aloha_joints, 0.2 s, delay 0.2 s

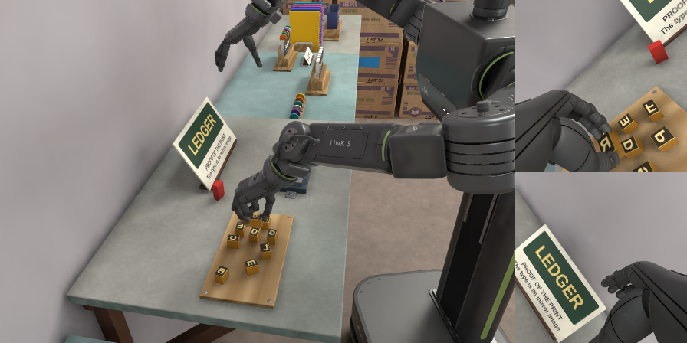R joints 122 52 -110 108 79 -69 58, 554 -208 245, 0 0 -100, 100 0 0, 81, tips 13 -10 103, 18 89 104, 3 90 105, -11 90 102, -24 88 86. L joints 108 51 -122 110 61 -46 61, 553 191 84, 0 0 -100, -97 23 0, 19, tips 12 -23 104, 20 -55 105, 6 -55 105, -8 -35 47, -18 -35 43. Torso joints 710. Base. Camera 572 843 639, -4 -82 -57, -100 8 -5
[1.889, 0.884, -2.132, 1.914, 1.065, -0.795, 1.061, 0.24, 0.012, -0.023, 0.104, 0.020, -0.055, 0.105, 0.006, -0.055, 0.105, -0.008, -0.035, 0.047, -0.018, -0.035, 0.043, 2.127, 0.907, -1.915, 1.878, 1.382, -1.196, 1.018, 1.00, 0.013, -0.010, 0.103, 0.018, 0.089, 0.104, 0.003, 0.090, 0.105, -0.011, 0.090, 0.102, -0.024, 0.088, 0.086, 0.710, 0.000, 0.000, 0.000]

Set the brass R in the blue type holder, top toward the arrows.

[1.845, 0.612, -2.035, 2.115, 0.912, -1.045, 1.494, 0.06, 0.014, -0.037, 0.101, 0.019, -0.048, 0.104, 0.005, -0.049, 0.103, -0.008, -0.035, 0.048, -0.018, -0.035, 0.043, 2.127, 0.907, -1.915, 1.879, 1.381, -1.196, 1.018, 1.00, 0.013, -0.010, 0.103, 0.018, 0.089, 0.104, 0.003, 0.090, 0.105, -0.011, 0.090, 0.102, -0.024, 0.088, 0.086, 0.710, 0.000, 0.000, 0.000]
